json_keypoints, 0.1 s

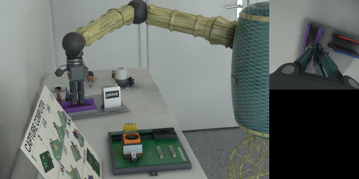R 814 -103 64, 0 0 -100, 20 -98 0, 6. Camera 767 1522 626, -11 -94 -31, -99 12 -3
{"arm": {"points": [813.8, -103.7, 184.3, 811.4, -90.3, 64.3, 816.5, -115.8, 64.2]}}

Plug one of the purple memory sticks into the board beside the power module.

{"arm": {"points": [807.2, -91.6, 220.0, 805.5, -81.0, 100.0, 809.3, -100.8, 99.9]}}
